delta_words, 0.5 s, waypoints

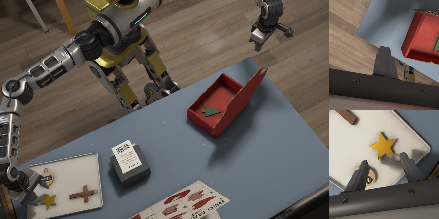R -501 1180 279, 19 98 -9, -44 0 -90, 59. L 335 1021 814, 0 100 1, -67 0 -75, 0. Base. Camera 1235, -3 88 47, 100 4 0

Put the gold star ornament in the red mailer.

R right 7 down 35 near 4 tipaway 0 L open 1 B500500500
